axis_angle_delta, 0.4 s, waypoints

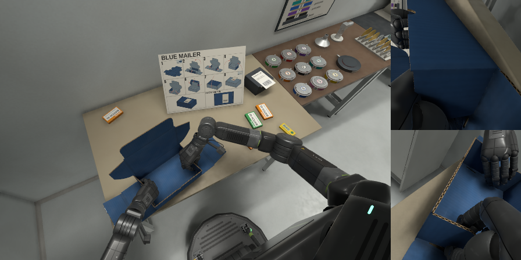R 440 36 20, -10 -2 -99, -21 98 0, 0, tips 16 38 123, 24 49 124, 3 52 125, -12 47 121, -27 49 110. L 442 257 18, 67 13 -73, -20 98 0, 0, tips 9 -42 122, 18 -55 125, 4 -53 126, -13 -51 122, -27 -51 109. Base. Camera 156 176 885, 45 -24 -86, -45 -89 1

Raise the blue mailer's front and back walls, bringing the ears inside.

right position: -0.2 0.0 -0.5; rotation: -0.84 0.04 -0.54 0.2; thumb: -0.1 -0.2 0.0; index: -0.2 0.2 0.0; middle: 0.0 0.2 0.0; ring: 0.0 0.2 0.0; little: 0.0 0.2 0.0
left position: -0.3 0.3 -1.3; rotation: 0.25 -0.79 0.56 0.4; gripper: 0.1; thumb: 1.0 -2.9 -1.5; index: 0.1 1.8 -0.7; middle: 0.1 1.1 -0.5; ring: 0.1 0.6 -0.3; little: 0.0 0.3 0.0
base: 0.0 0.0 0.0
